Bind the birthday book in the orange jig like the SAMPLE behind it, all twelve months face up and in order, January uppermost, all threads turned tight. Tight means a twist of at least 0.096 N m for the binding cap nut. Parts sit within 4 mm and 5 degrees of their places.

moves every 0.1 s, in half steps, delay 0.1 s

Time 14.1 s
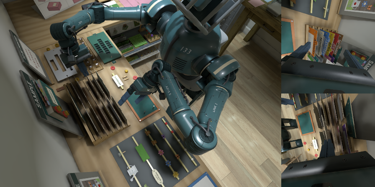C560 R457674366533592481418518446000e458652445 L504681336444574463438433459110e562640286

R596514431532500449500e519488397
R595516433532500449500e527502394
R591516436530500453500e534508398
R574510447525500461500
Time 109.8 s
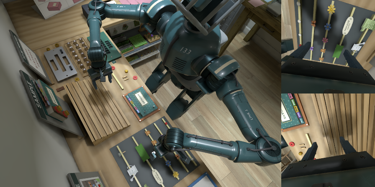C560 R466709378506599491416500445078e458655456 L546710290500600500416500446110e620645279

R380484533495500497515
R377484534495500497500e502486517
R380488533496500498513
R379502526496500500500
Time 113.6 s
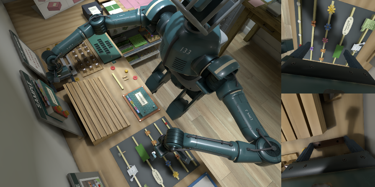C560 R412733384511598483416500445099e460665442 L546710290500600500416500446110e620645279

R540402526498500499500
R558394522
R580402511
R601434493
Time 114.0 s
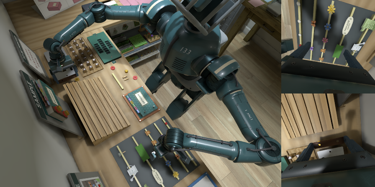C560 R421715388511598482416499445099e459657458 L546710290500600500416500446110e620645279

R617472472
R627500459
R625512454e498502487
R626518452e495502475
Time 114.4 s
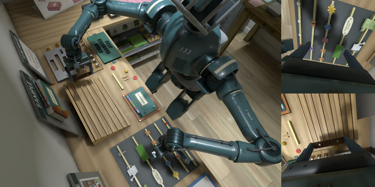C560 R445707384511598483416500445099e460655465 L546710290500600500416500446110e620645279

R626518452
R625518454
R623516453
R625516454
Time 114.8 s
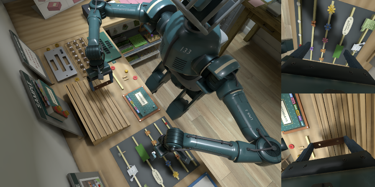C560 R472711374511598483416500445099e458656458 L546710290500600500416500446110e620645279

R625516454
R622516454
R625516454
R625516454
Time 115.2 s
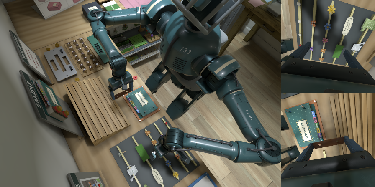C560 R499714365511598483416500445099e459660440 L546710290500600500416500446110e620645279

R622516454e535516389
R609514461e536512404
R582510469
R551506482
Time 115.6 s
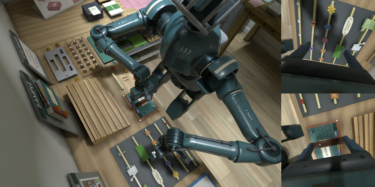C560 R525718355511598483416500445099e466663417 L546710290500600500416500446110e620645279

R520502493
hold
R500500500
hold
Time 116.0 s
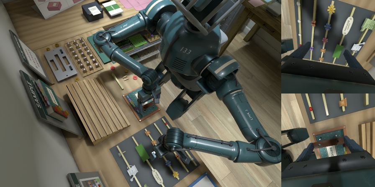C560 R532718353511598483416500445099e469665411 L546710290500600500416500446110e620645279

hold
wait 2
R502504492500498500500
R506506485
R509506482502500501500
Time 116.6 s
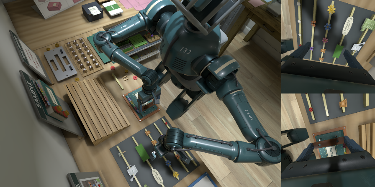C560 R532719352511598483417500445099e470665410 L546710290500600500416500446110e620645279

R509508484
R505508491502500501500
R501508498
R499506502
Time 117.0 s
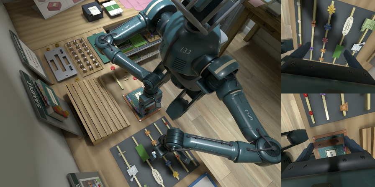C560 R534720349510598484417500445099e472665407 L546710290500600500416500446110e620645279

R499506502
R499510502
R500512500
R500512500
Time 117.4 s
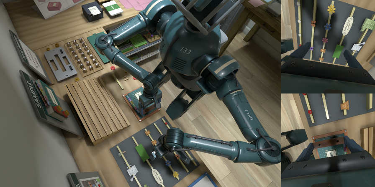C560 R534722349511598484417500445099e472666407 L546710290500600500416500446110e620645279

R500510500
hold
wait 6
R500508500
R498514499
